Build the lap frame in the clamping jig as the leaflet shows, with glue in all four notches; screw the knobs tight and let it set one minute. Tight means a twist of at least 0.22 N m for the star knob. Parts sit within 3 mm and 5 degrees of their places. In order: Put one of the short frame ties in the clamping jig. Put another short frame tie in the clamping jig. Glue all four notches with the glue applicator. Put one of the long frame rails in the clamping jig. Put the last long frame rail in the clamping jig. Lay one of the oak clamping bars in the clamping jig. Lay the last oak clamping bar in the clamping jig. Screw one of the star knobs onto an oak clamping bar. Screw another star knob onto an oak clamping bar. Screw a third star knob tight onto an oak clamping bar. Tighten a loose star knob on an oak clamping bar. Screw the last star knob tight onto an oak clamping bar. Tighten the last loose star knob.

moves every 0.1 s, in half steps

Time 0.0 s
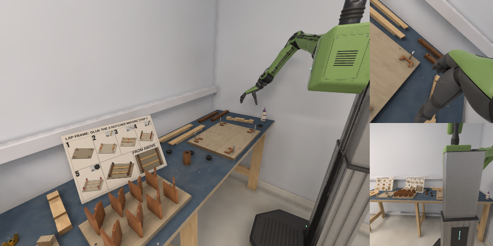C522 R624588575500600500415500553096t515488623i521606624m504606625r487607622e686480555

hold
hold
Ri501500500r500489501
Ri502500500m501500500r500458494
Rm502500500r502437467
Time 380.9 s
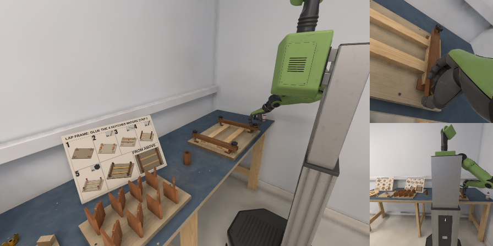C522 R625618533500600500441500581041t515520624i524574625m507577626r490540566e710549498

R552502534495500495500
R542504544497504495500m498489498
R523504540502504498500m499490498
R494500528505502503500i498494500m500498500
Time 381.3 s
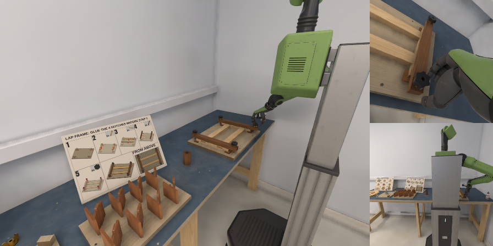C522 R633618540503600497441504581040t515520624i524576625m506574625r490540566e711534515

R467498507508502507500i500499500m500502500
R450500486509504504500
R450500468
R458496458500502502500t504502500
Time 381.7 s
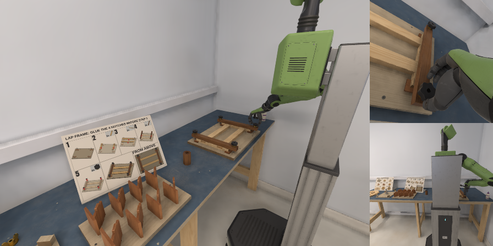C522 R625618539500600502443498582044t511515624i524574625m506574625r490540566e709549501

R481498461498498500500t506506500
R508500472496496499500t502502500
R537502490495496497500
R552500511493496497500t499500500
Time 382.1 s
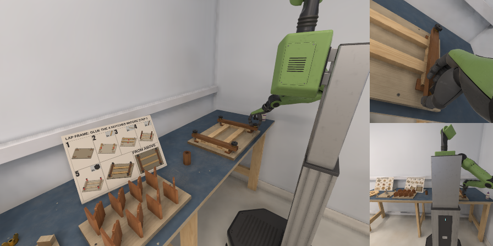C522 R625618533500600500441500581041t516520624i524574625m507577625r490540566e710549498

R551502530495500495500
R542504542497504495500m499491499
R521504540502504498500i498493499m500492499
R496500529505502503500i498493499m500498500
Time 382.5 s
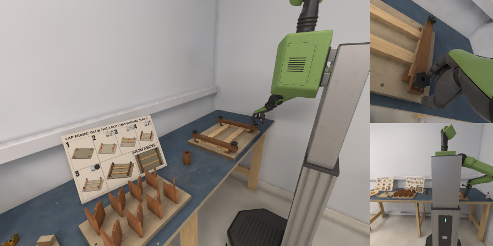C522 R632618540503600497441504581041t515520624i525576626m506574625r490540566e711534514

R469498507508502507500i499499500m500501500
R450500486509504504500
R448500468
R458498458
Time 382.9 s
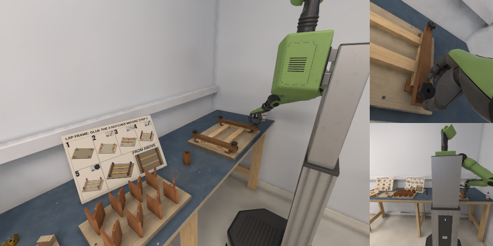C522 R625618539500600502443498582045t511514624i523574625m506574625r490540566e709549501

R481500461498498500500t506506500
R508500472496496499500t502503500
R537500490495496497500t500501500
R552500511493496497500t499500500
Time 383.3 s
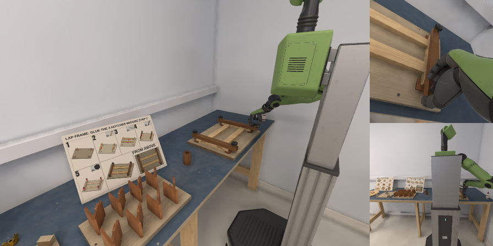C522 R625618533500600500441500581040t516520625i523574625m507577626r490540566e710550498

R551502530495500495500
R544504542497504495500t500499500i500499500m499491499
R521504540500504498500i499493500m499492499
R496502529505502503500i499493500m500498500
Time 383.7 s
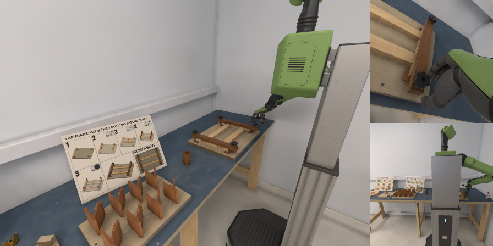C522 R633619541502600497441503581040t515519625i524575626m506574625r490540566e711534514

R467498509508502507500i500498500
R450498486509504504500i500501500m500501500
R450500468m500501500
R458498458
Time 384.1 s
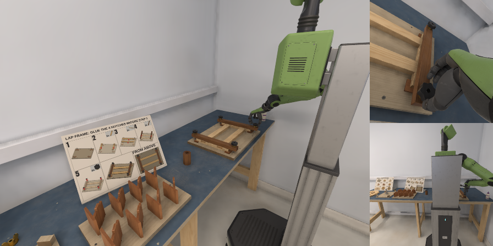C522 R625619539500600502443498582045t511514625i524574626m506574625r490540566e709549501

R481500461498498498500t505506500
R508500472496496499500t502503500
R537500490493496497500t500501500
R552500511493496497500
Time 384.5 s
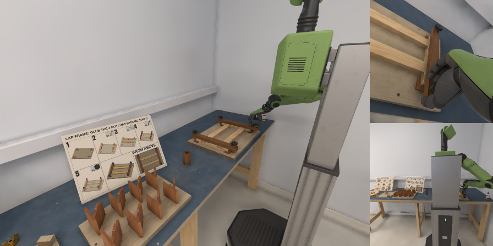C522 R624618533500600500441500581040t516520625i524574626m506574625r490540566e710549498

R551502530495500495500
R544504542497504495500m499491499
R521504540500504498500i499493499m499492499
R498502531503502503500i499493499m500498500
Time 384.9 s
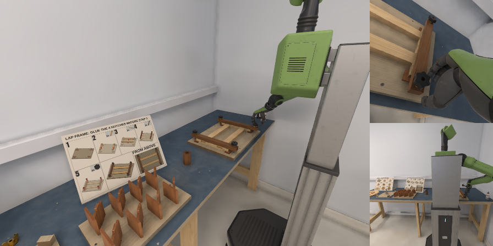C522 R633619541502600497441503581040t515520625i524575626m506573625r490540566e711534514

R489498517505500503500i500498500m500501500
Ri500501500
R496500501i500501500
hold
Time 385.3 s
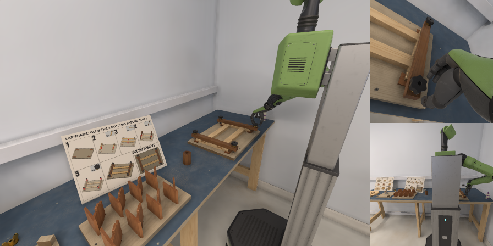C522 R631618543501600499441501581039t515520625i524574625m506574625r490540566e711536514

hold
hold
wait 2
R498498498
hold
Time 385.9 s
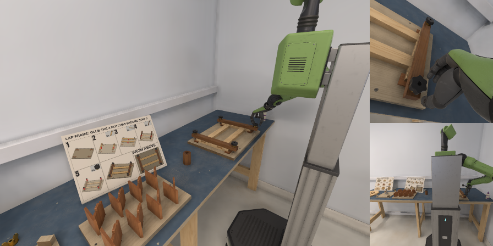C522 R631618543501600500441501581039t515520625i524574625m506574625r490540566e711536514

hold
hold
R478500493505502503500
R455502481507504505500
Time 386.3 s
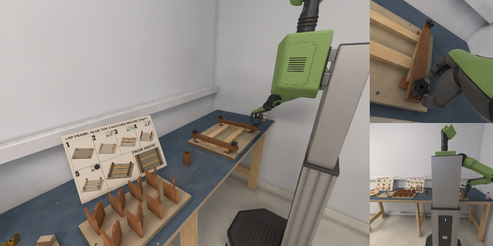C522 R629618542500600501441500581039t515520625i524574625m506574625r490540566e711539511

R452500465505504503500
R458498456500502500500
R479498460498498498500t506507500
R508500472496496499500t502503500
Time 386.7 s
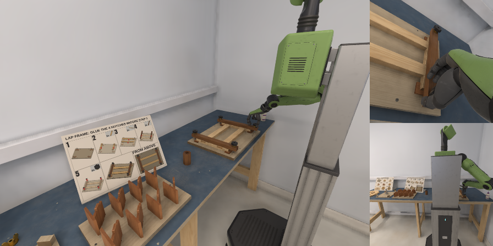C522 R622618534500600501442499581039t515520625i524574625m506574625r490540566e706555495

R539502492494494499500t500501500
R552502511493496497500t500499500
R551502530495500495500
R542504542497504495500t500499500m499491499
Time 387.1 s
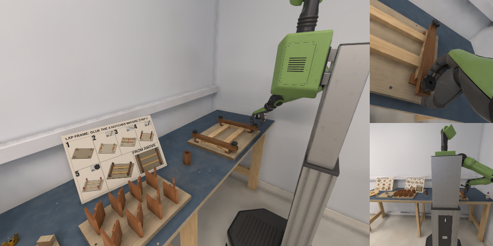C522 R630618537502600498440503580044t515519625i525580626m506577626r490540566e712540508

R521504540500504498500i498494500m499492499
R496500529505502503500i498493500m500498500
R469498509509502504500i500498500m500501500
R450500486509504504500i501500500
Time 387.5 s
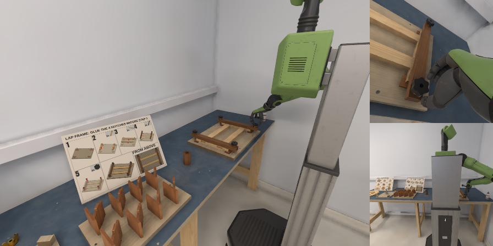C522 R630619542500600500442500581039t515519625i523573626m506573626r490540566e711539511

R448500466
R456498456500502502500i500501500
R479498462498498498500t505506500
R510500471496496499500t501503500
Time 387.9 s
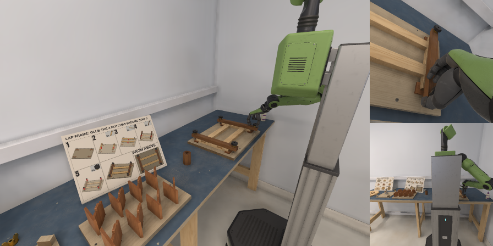C522 R622618534500600501442499581040t516519625i524574626m506574626r490540566e706555494

R539500490495494497500t500501500
R552500511493496497500
R550502532495500495500
R542504544497504495500m499491498
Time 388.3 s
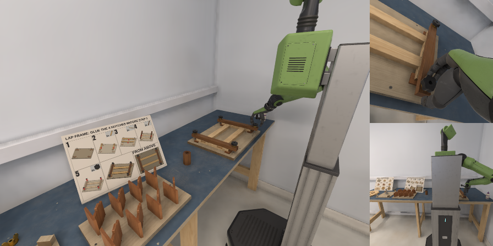C522 R630618537502600498440503580044t515520625i525580626m506577626r490540566e712540508

R521504540500504498500i498494499m500492498
R494502528505502503500i499494499m500498499
R467498507508504507500i500499500m500501501
R450498488507504505500m500502501
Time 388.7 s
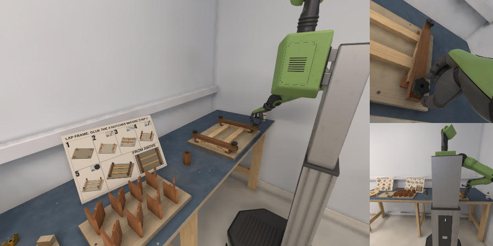C522 R628619542499600501442499582040t514519625i524574625m506574625r490540566e711540510

R450500468
R456498458
R479498462498498498500t505506500
R508500472495496497500
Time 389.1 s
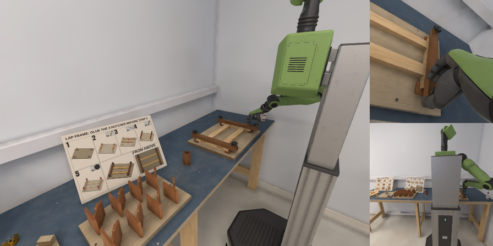C522 R622618534500600501442499581040t515519625i524574625m506575626r490540566e707555495

R539502490495496497500t500501500
R552500511493496497500
R551502530495500497500t499499500m499497499
R539504539497500495500m498491498
